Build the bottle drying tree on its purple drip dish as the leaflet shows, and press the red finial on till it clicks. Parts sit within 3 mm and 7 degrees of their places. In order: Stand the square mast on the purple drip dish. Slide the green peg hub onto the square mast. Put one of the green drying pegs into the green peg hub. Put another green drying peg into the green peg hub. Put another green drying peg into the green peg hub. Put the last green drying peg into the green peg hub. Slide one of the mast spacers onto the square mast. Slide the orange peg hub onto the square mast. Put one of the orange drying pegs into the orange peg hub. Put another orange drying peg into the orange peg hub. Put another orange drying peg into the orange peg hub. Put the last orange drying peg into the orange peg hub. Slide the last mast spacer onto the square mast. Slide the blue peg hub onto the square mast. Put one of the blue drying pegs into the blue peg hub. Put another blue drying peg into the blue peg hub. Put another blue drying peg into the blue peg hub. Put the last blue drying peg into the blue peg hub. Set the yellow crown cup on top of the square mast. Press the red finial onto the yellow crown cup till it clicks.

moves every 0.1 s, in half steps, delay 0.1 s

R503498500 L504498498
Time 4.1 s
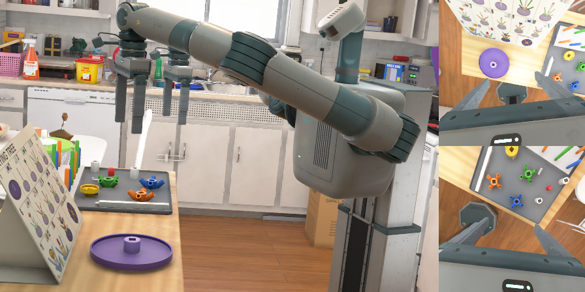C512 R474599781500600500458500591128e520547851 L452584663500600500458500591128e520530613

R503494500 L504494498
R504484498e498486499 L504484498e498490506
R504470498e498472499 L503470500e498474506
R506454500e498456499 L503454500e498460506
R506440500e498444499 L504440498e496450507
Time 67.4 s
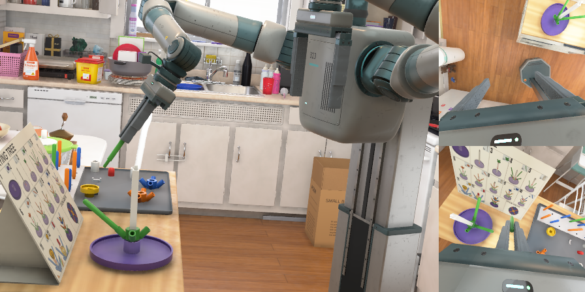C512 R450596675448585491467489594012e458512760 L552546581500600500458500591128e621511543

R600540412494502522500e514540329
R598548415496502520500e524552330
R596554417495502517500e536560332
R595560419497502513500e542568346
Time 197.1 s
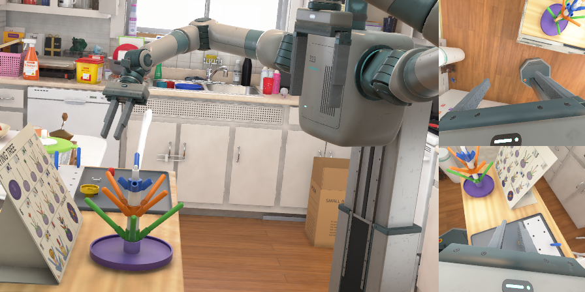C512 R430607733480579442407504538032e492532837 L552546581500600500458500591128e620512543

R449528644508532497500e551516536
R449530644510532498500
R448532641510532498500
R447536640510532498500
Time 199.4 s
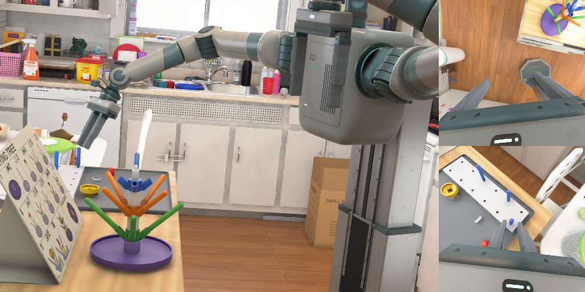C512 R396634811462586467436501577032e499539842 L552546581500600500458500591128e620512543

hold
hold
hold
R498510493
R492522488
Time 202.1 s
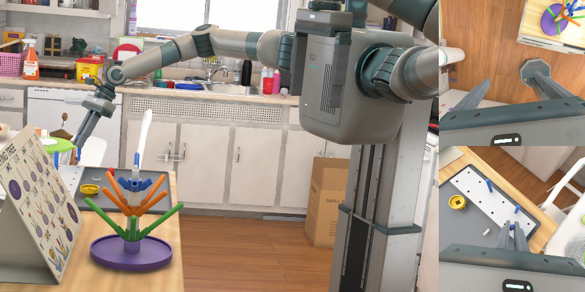C512 R395630794462587469436500577012e495538839 L552546581500600500458500591128e620512543

R535454363505506483500e449470455
R535454363506508478500e441474446
R536454364505510476500e438474438
R536454364505510476500e433472428
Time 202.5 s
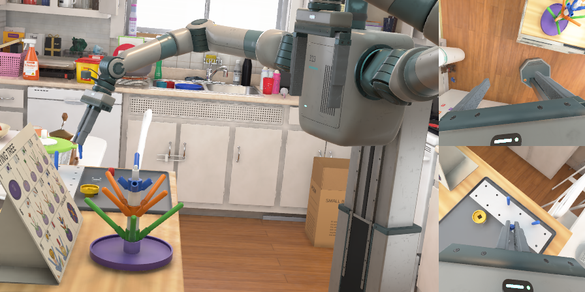C512 R401622769470591472440504580012e487532832 L552546581500600500458500591128e620511543

R538454366505510476500e429464417
R539452364505510476500
R541450365505510476500
R541450365505510476500
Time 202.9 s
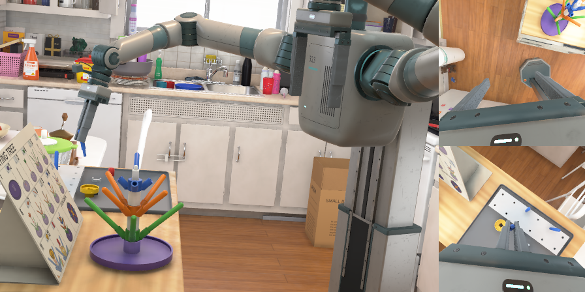C512 R406615750480595476445509583012e479528822 L552546581500600500458500591128e620512543

R541448365505510476500e438460392
R542448367507510474500e440460384
R541446368507510474500e447462382
R542448367505510476500e450466374
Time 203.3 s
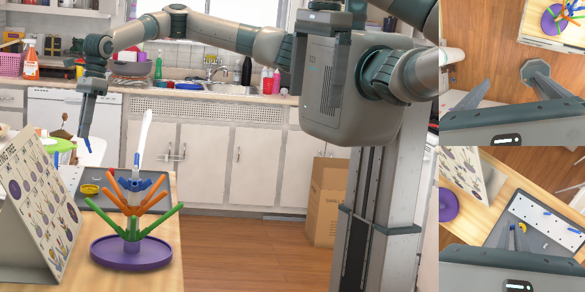C512 R412607728492598481452513587012e469521806 L552546581500600500458500591128e620512543

R542450367504510474500e457470372
R543452365505510476500
R543456365505510476500
R543464362505510476500
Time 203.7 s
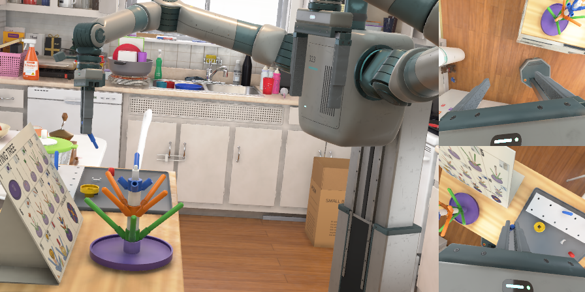C512 R419599706505599484459516590012e462516786 L552546581500600500458500591128e621512543

R543472362505510476500e479498357
R545480361504510477500e484502351
R543486360504510477500
R543496360504508480500
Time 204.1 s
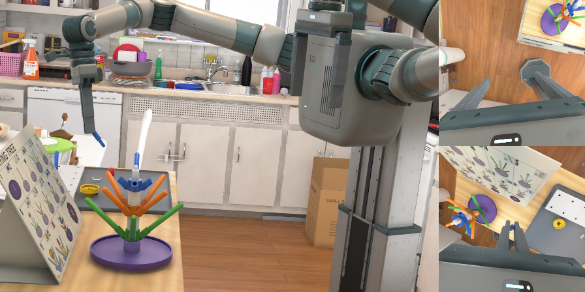C512 R426594680520597488468518593012e458515757 L552546581500600500458500591128e621512543

R542504358503506484500
R540512360501504490500e513534352
R539516361e522530357
R537518370e528528365
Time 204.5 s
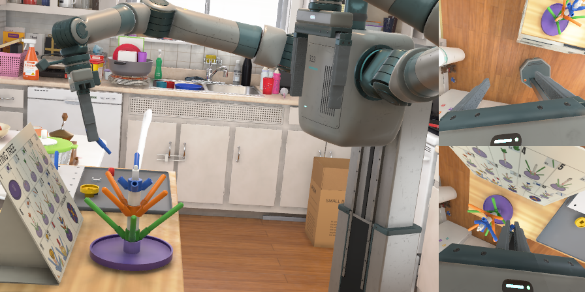C512 R433595656528595489473519594012e459519733 L552546580500600500458500591128e621512543

R535520381
R529518406
R524514433
R517512462
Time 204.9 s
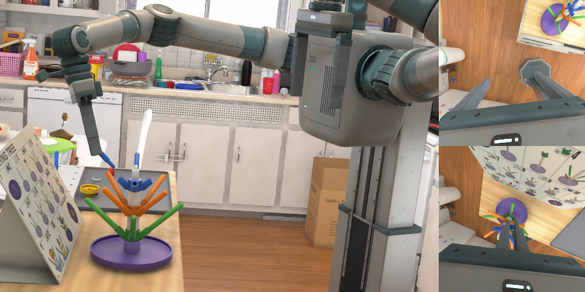C512 R438598637529595489473519594012e464524716 L552546580500600500458500591128e620511543

R513508485
hold
hold
hold
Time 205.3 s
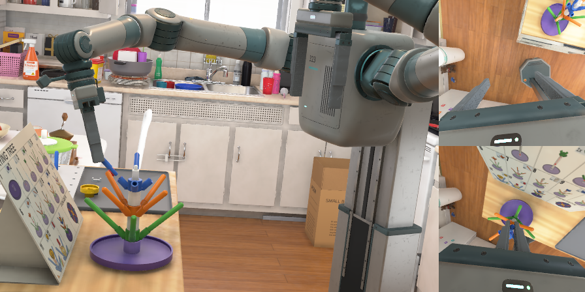C512 R440600633528595488473520594012e465525714 L552546581500600500458500591128e620511543

hold
hold
hold
R502498507
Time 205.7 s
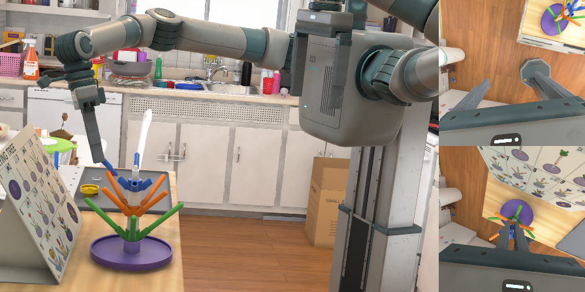C512 R440600633528595488473520594012e465525714 L552546580500600500458500591128e621512543

R502498510
hold
hold
R502498504
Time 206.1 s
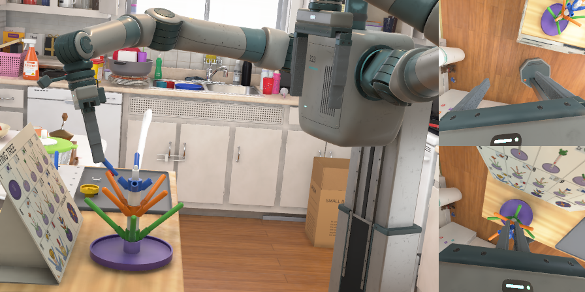C512 R440600634528595488473520594012e464525715 L552546581500600500458500591128e620511543

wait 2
R503504503
R506508502
R510512504
R516514503
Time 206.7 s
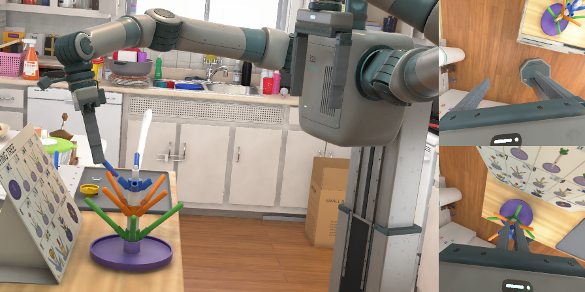C512 R440601634528595488473520594012e464525715 L552546580500600500458500591128e620511543

R519516506
R522518506
R523518507
R523518504
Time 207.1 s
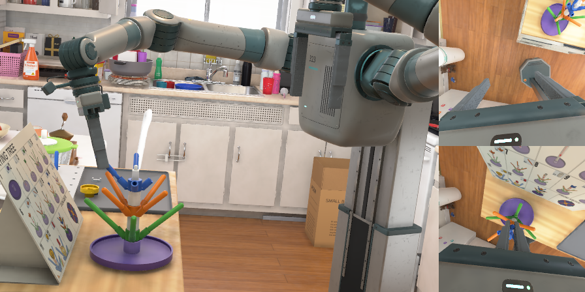C512 R443604634528595488473520594012e463526717 L552546580500600500458500591128e620511543

R517512505
R510506504501500498500e505502488
hold
hold
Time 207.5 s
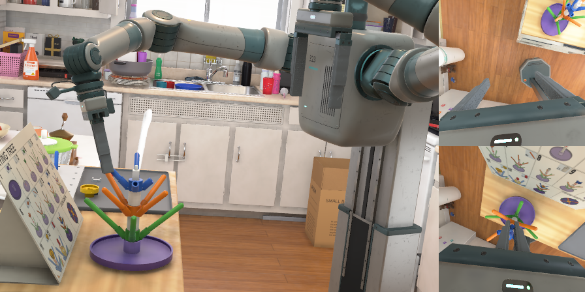C512 R445606634529595489473520594012e463526718 L552546581500600500458500591128e620511543

hold
hold
R502500504499500502518
hold
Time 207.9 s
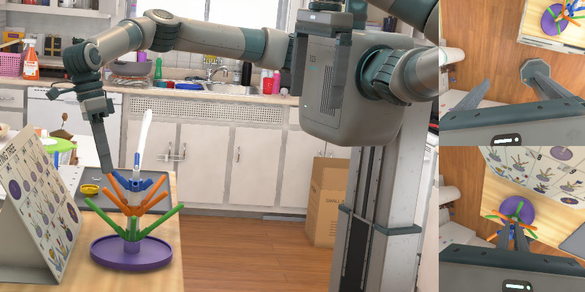C512 R445606634529595489473519594012e463526717 L552546580500600500458500591128e621511543

hold
hold
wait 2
R495474506
R486452509
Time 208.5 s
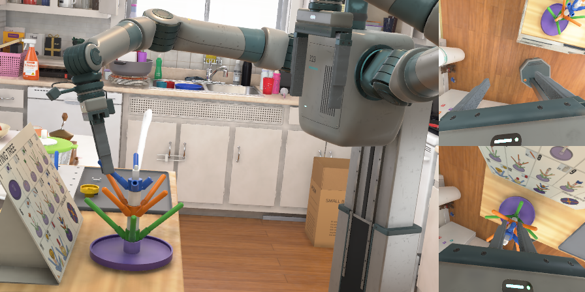C512 R445606634528595489473519594030e463525718 L552546580500600500458500591128e621511543

R483440514
R480444523502500501503
R469460547502502501500
R457478577503504503500e486488549
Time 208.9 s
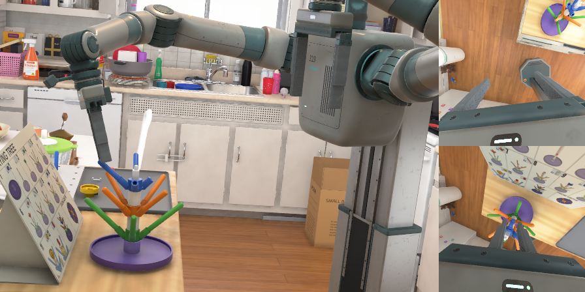C512 R443598635528595488473519594033e463522719 L552546580500600500458500591128e621511543

R443498607503508505500e478488577
R436510625505510507500e479490591
R435520635506512508500e481494598
R437526636506514508500e482502593
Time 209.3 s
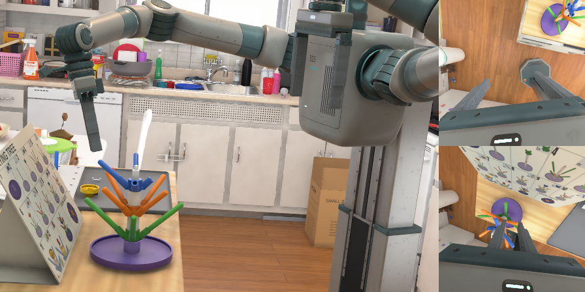C512 R434597650525596489476517596033e460519731 L552546580500600500458500591128e620511543

R437530636508514509500e486504589
R435532635506514511500e489508589
R437534636506514511500e493508587
R437536636506514511500e496512584
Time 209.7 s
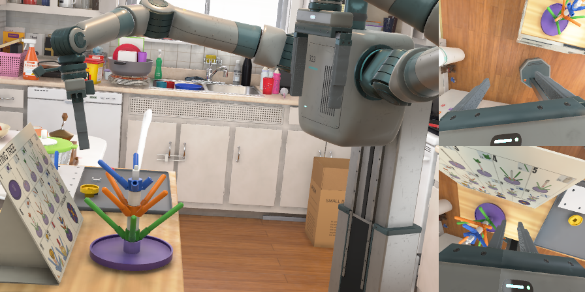C512 R423602671520598491483512598033e457519747 L552546581500600500458500591128e621512543

R440538636508516509500e498514575
R441538637508514509500e499516571
R442542636508514509500e503520572
R441542634506514511500e503522566
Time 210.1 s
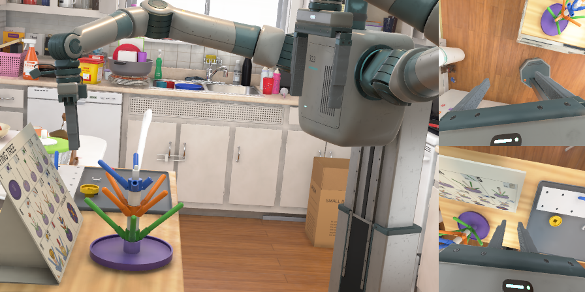C512 R413608693513599493490508599033e457520762 L552546581500600500458500591128e621512543

R441544634506514511500e504524562
R439544633506514511500e505526555
R439546633508514509500e506530548
R441548632508516509500e506534542
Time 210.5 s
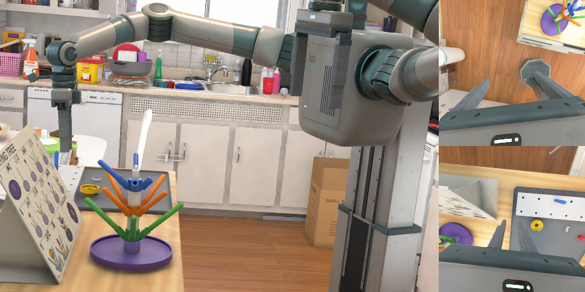C512 R403615715507600496498504600033e458523774 L552546581500600500458500591128e621512543

R439550630506514511500e504534535
R441550629506514511500
R443550623
R449546613503506505500
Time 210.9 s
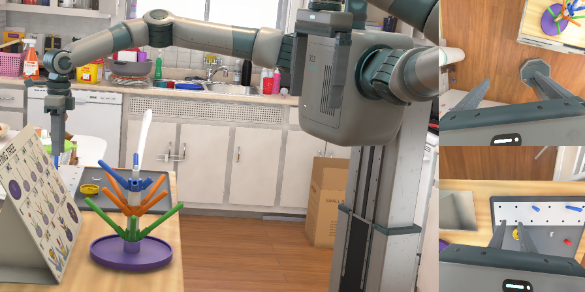C512 R392624736502600499506501600033e459528781 L552546581500600500458500591128e621512543

R459540592
R470532567
R484522539
R494514519
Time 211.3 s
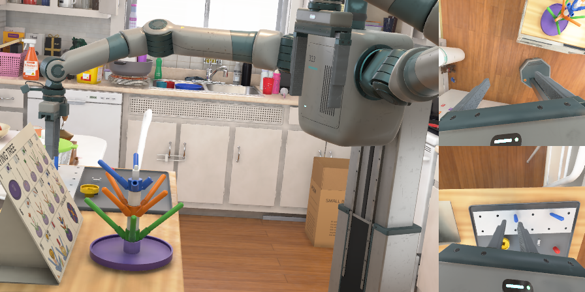C512 R384632753500600500509500600033e459537784 L552546581500600500458500591128e621512543

R500506506
R502502501
hold
hold
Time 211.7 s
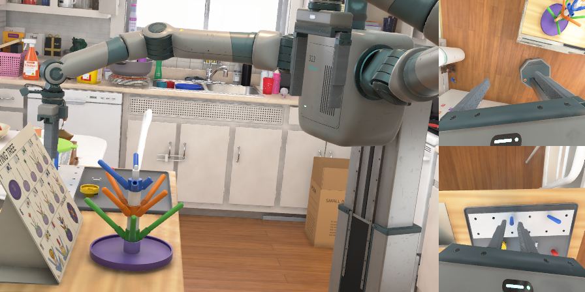C512 R383633755500600500509500600033e459538783 L552546581500600500458500591128e621512543

hold
hold
hold
R504498498
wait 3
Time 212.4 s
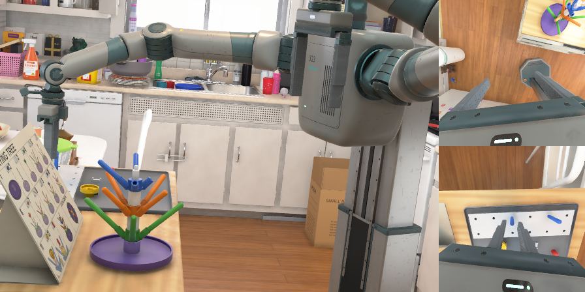C512 R383633754500600500509500600033e459538783 L552546581500600500458500591128e621512543

R503512500
R503528500500502500500
R504544501e494530476
R504550501e492532472
R504546501e497532479
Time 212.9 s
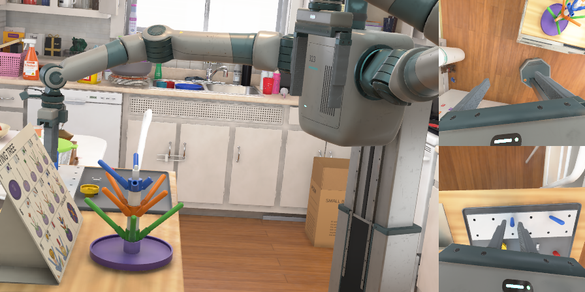C512 R383638754500600500509500600033e459541781 L552546581500600500458500591128e621512543

R504536501e496528480
R503520500
R503508500
hold
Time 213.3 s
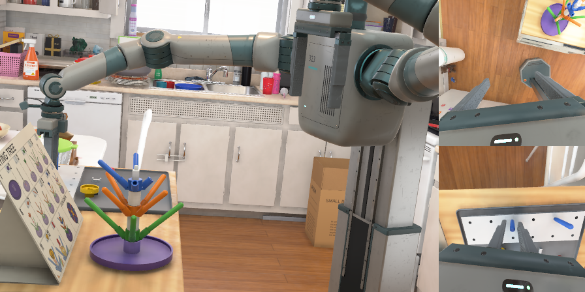C512 R383644754500600500510500600033e458544780 L552546581500600500458500591128e621511543

R503500500500500500468
hold
hold
R503498500
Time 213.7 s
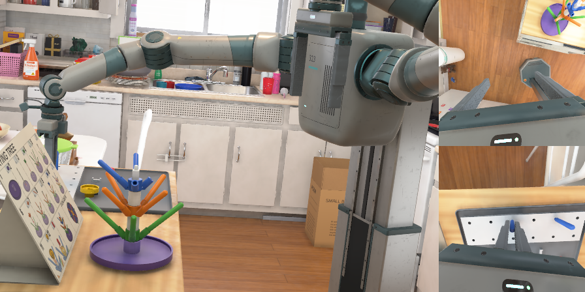C512 R383644754500600501510499600012e458544779 L552546581500600500458500591128e621511543

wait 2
R503476500
R504456498
R510444495
R521446489
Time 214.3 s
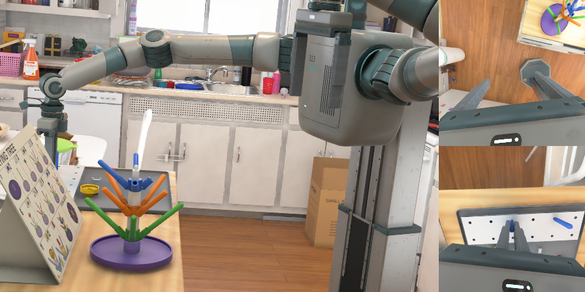C512 R383642754500600501510499600012e458542780 L552546581500600500458500591128e621511543

R543448472497500503500
R566444454499498507500e518452561
R585440436498496514500e525444572
R597436425499494520500e527440566
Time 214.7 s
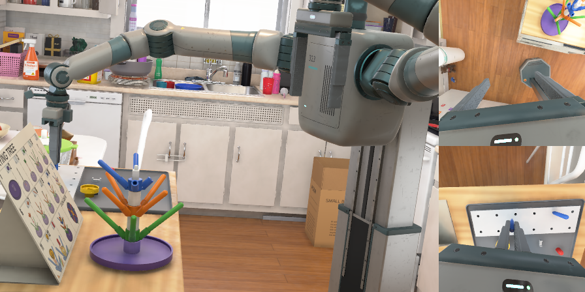C512 R389634750498600500509500600012e460534788 L552546581500600500458500591128e621512543

R604436418497494521500e528448559
R608438416499494523500e523462544
R608442413499494523500e516476530
R605444414497494524500e511470515
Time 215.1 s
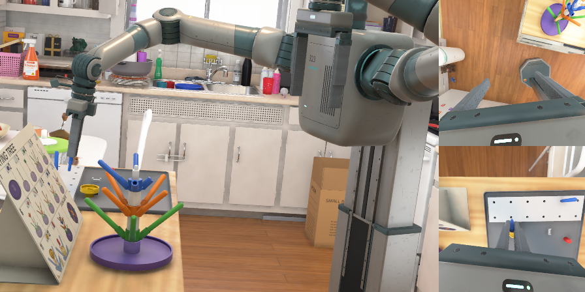C512 R405624737486599500506501600012e465525799 L552546581500600500458500591128e621512543

R606448412497494524500
R607450411497494524500
R610456410499494526500
R610460408499494526500
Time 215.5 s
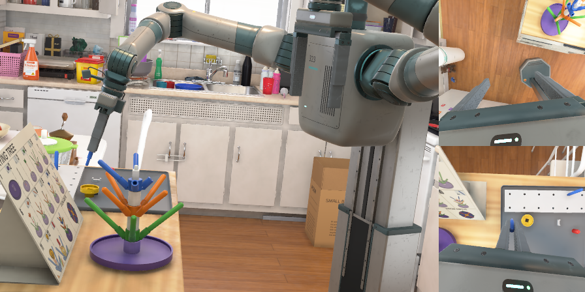C512 R422615723471596498503503600012e466521800 L552546581500600500458500591128e620512543

R609464406499494526500e473474421
R609466406497494524500e471474400
R607468405497494524500
R604468402497494524500
